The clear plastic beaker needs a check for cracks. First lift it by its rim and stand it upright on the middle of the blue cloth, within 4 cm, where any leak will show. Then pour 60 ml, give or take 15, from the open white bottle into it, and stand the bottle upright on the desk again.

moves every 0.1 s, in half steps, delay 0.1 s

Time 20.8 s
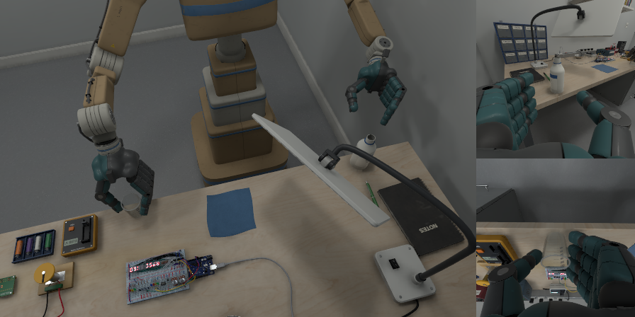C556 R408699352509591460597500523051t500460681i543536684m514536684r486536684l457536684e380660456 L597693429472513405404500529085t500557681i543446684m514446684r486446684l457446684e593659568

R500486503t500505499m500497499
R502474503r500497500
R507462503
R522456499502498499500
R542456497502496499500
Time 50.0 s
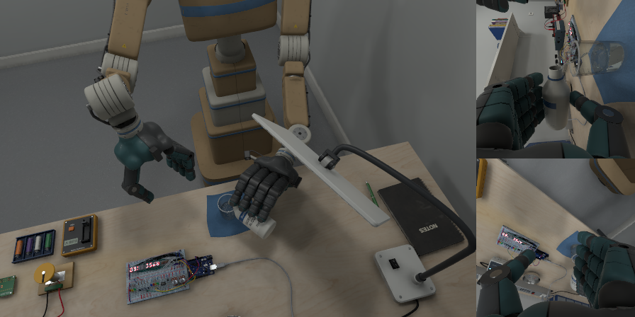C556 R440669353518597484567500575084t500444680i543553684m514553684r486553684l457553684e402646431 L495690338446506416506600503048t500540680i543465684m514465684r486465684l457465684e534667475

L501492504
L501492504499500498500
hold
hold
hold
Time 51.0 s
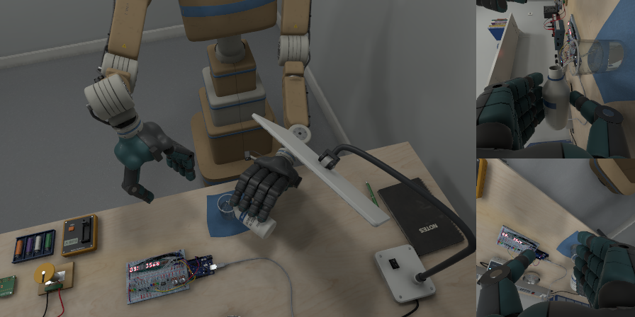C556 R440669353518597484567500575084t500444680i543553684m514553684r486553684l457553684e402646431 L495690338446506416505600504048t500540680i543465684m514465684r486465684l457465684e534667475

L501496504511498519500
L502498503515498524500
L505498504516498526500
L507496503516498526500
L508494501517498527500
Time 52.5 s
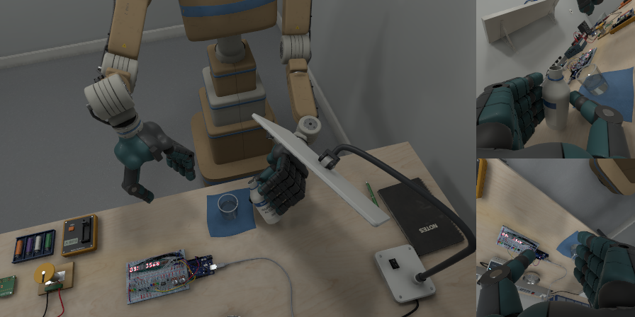C556 R440669353518597484567500575084t500444680i543553684m514553684r486553684l457553684e402646431 L505693352445502416437564543048t500540680i543465684m514465684r486465684l457465684e537675488

L502494548513500532500
L508492546512500533500
L523490545512500533500
L540492545512498531500
L559492544511496526500
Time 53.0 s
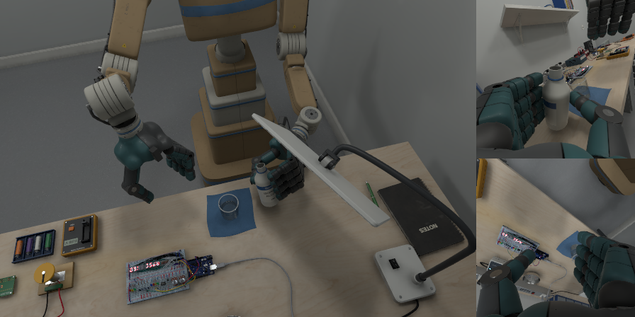C556 R440669353518597484567500575084t500444680i543553684m514553684r486553684l457553684e402646431 L510692365446497416420532550048t500540680i543465684m514465684r486465684l457465684e536682503

L575492543508494521500
L584490538506492515500
L589490535507492510500
L591488531505492507500
L593488530505492504500
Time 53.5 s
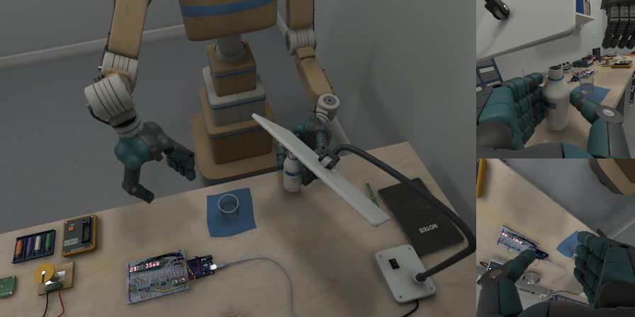C556 R440669353518597484567500575084t500444680i543553684m514553684r486553684l457553684e402646431 L531690374452497412414518547048t500540680i543465684m514465684r486465684l457465684e546684513

L591486531507490503500
L591484531507490503500
L591486531508490504500
L589490532511490505500
L590496534512488506500
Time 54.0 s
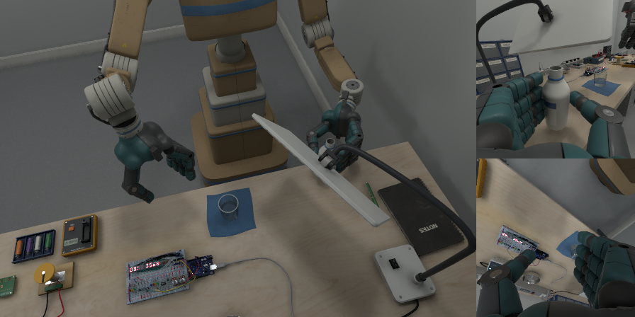C556 R440669353518597484567500575084t500444680i543553684m514553684r486553684l457553684e402646431 L559688383460504408409510540048t500540680i543465684m514465684r486465684l457465684e566682525

L589502535512488506500
L587508536511488505500
L580510533510488503500
L565516530510490503500
L548520522507492503500
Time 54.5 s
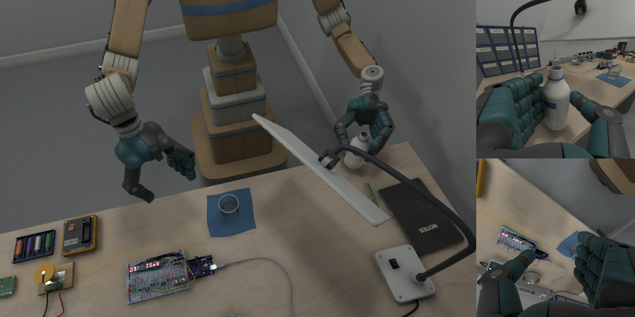C556 R440669353518597484567500575084t500444680i543553684m514553684r486553684l457553684e402646431 L580691391468512406405503532048t500540680i543465684m514465684r486465684l457465684e579677533

L528524515
L512522506
L502512503
L498504501
L497502502502500499500
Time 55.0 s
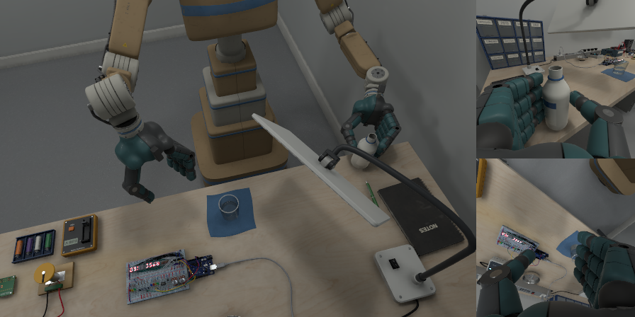C556 R440669353518597484567500575084t500444680i543553684m514553684r486553684l457553684e402646431 L586696393471513405405501530048t500540680i543465684m514465684r486465684l457465684e581676535

L498498501
hold
hold
hold
hold
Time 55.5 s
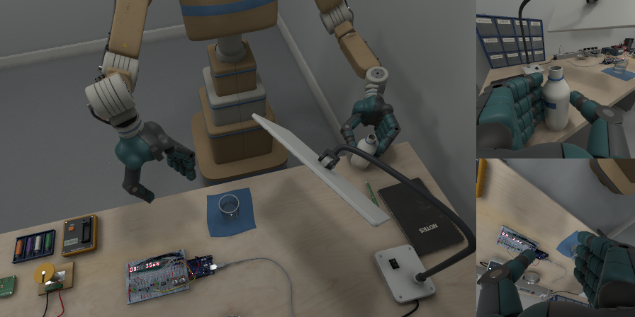C556 R440669353518597484567500575084t500444680i543553684m514553684r486553684l457553684e402646431 L586697393471514405405501530048t500540680i543465684m514465684r486465684l457465684e581676535

L498496501
L497498500
hold
hold
hold
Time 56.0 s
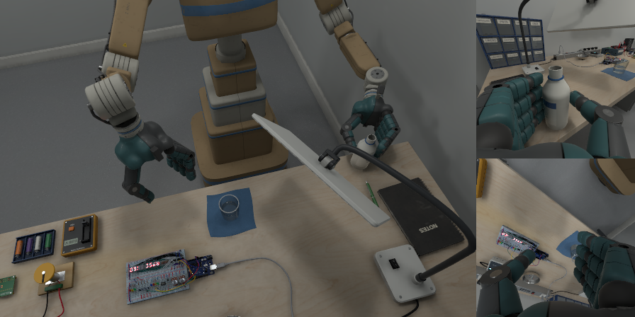C556 R440669353518597484567500575084t500444680i543553684m514553684r486553684l457553684e402646431 L585697392471514405405501530048t500540680i543465684m514465684r486465684l457465684e581676534

Lt500490498
Lt500496500i500502500m500502500r500502500l500502500
Lt500501500i500499500m500499500r500499500l500499500
hold
Lt500502500i500498500m500498500r500498500l500498500
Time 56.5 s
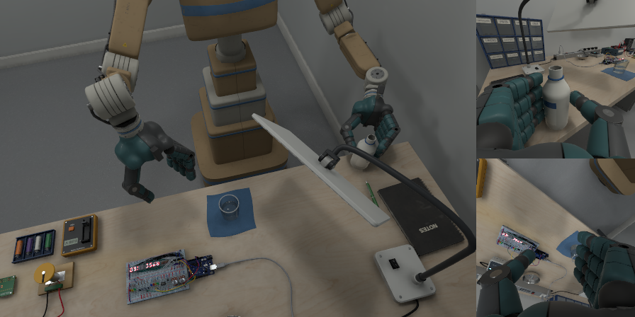C556 R440669353518597484567500575084t500444680i543553684m514553684r486553684l457553684e402646431 L585697392471514405405501530050t500541680i543464684m514464684r486464684l457464684e581676534

Lt500502500i500498500m500498500r500498500l500498500
Lt500504500i500496500m500496500r500496500l500496500
Lt500511500i500490500m500489500r500490500l500490500
Lt500511500i500488500m500488500r500488500l500488500
Lt500508500i500491500r500491500l500491500
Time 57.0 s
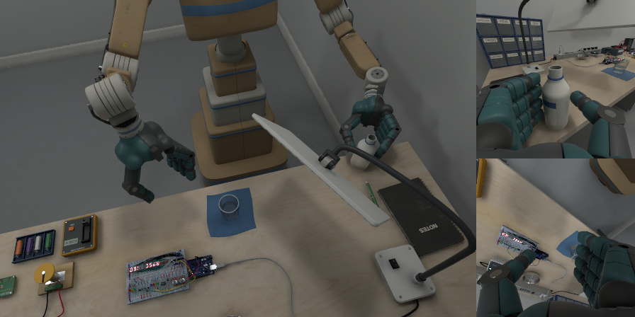C556 R440669353518597484567500575084t500444680i543553684m514553684r486553684l457553684e402646431 L585697392471514405405501530066t500548680i543456684m514456684r486456684l457456684e581676534

Lm500495500
hold
hold
L500496507
L502494516
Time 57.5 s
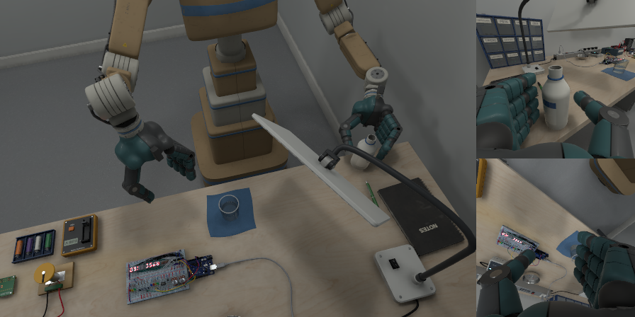C556 R440669353518597484567500575084t500444680i543553684m514553684r486553684l457553684e402646431 L585697393471514405405501530074t500551680i543451684m514451684r486451684l457451684e581676535

L508492531
L513488545
L517484562
L520476572498500501500
L522474575
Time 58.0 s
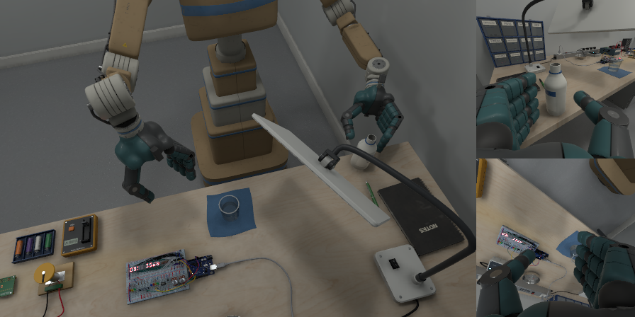C556 R440669353518597484567500575084t500444680i543553684m514553684r486553684l457553684e402646431 L589695404471514405404501530074t500552680i543451684m514451684r486451684l457451684e584673544

L520472572
L516476557
L511482539
L504488519
L500494507
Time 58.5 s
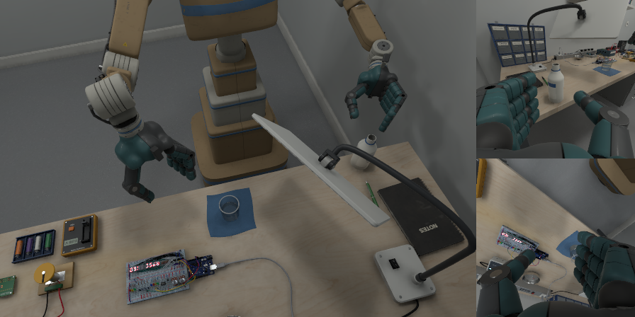C556 R440669353518597484567500575084t500444680i543553684m514553684r486553684l457553684e402646431 L594690420471514405404501530074t500552680i543451684m514451684r486451684l457451684e592663561

L498496501500500500500
hold
hold
hold
hold
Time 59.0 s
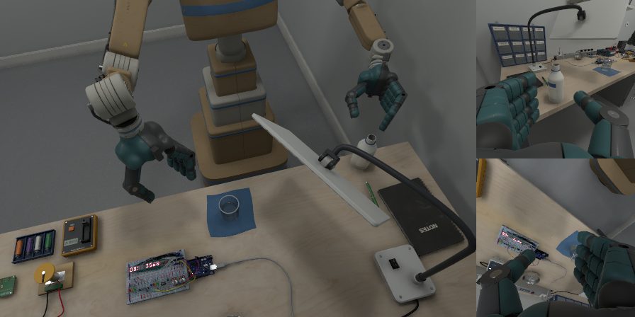C556 R440669353518597484567500575084t500444680i543553684m514553684r486553684l457553684e402646431 L594689420471514405404501530074t500552680i543451684m514451684r486451684l457451684e593663561

hold
hold
hold
hold
hold
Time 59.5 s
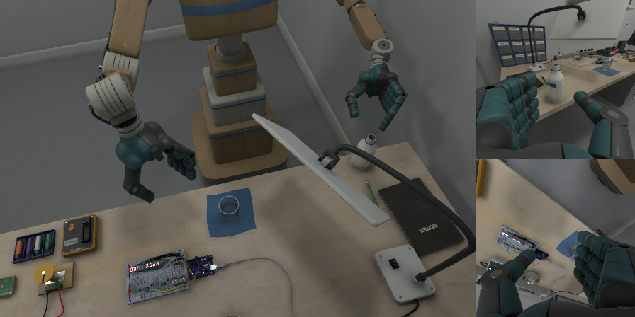C556 R440669353518597484567500575084t500444680i543553684m514553684r486553684l457553684e402646431 L594689420471514405404501530074t500552680i543451684m514451684r486451684l457451684e593663561

hold
hold
hold
hold
hold
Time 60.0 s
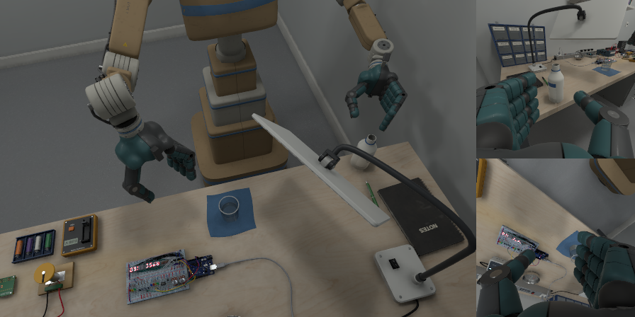C556 R440669353518597484567500575084t500444680i543553684m514553684r486553684l457553684e402646431 L594689420471514405404501530074t500552680i543451684m514451684r486451684l457451684e593663561

hold
hold
hold
hold
hold
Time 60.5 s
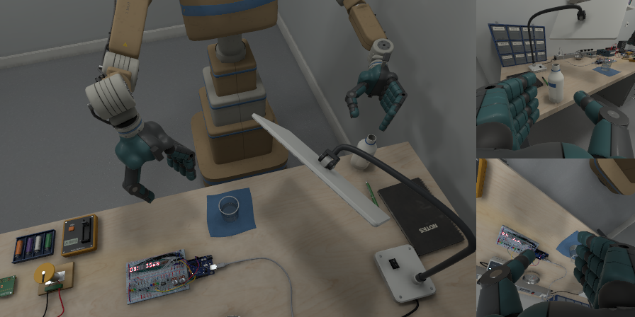C556 R440669353518597484567500575084t500444680i543553684m514553684r486553684l457553684e402646431 L594689420471514405404501530074t500552680i543451684m514451684r486451684l457451684e593663561

hold
hold
hold
hold
hold
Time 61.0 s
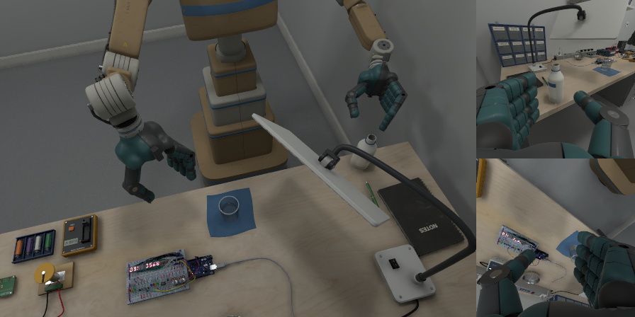C556 R440669353518597484567500575084t500444680i543553684m514553684r486553684l457553684e402646431 L594689420471514405404501530074t500552680i543451684m514451684r486451684l457451684e593663561

hold
hold
hold
hold
hold
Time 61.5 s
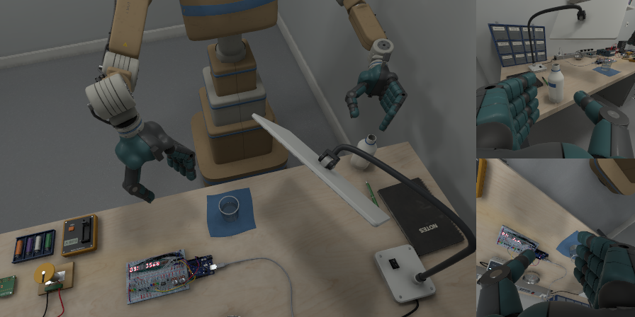C556 R440669353518597484567500575084t500444680i543553684m514553684r486553684l457553684e402646431 L594689420471514405404501530074t500552680i543451684m514451684r486451684l457451684e593663561

hold
hold
hold
hold
hold
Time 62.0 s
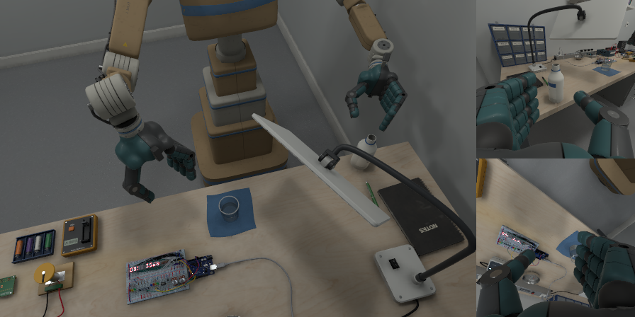C556 R440669353518597484567500575084t500444680i543553684m514553684r486553684l457553684e402646431 L594689420471514405404501530074t500552680i543451684m514451684r486451684l457451684e593663561

hold
hold
hold
hold
hold
